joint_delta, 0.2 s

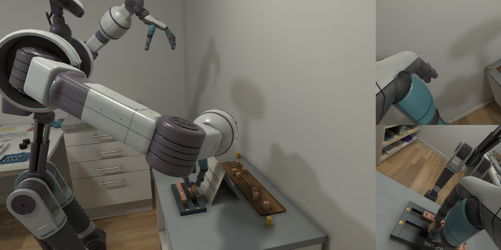R joints 81 43 -87 102 105 -98 -116, 495 -163 88, -3 1 -100, -100 7 3, 4, tips 22 40 153, 25 73 155, 9 56 78. L joints 18 89 37 123 90 -92 32, 480 462 584, 0 0 -100, -100 0 0, 119, tips 21 14 152, 30 -130 154, 6 -130 154. Torso joints 531. Base. Camera 278 -1092 619, 20 93 -30, 97 -22 -3

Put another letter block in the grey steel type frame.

R496497497497492501498497t502512497i502488496m500500500 L499500499500500500500500 B500500500
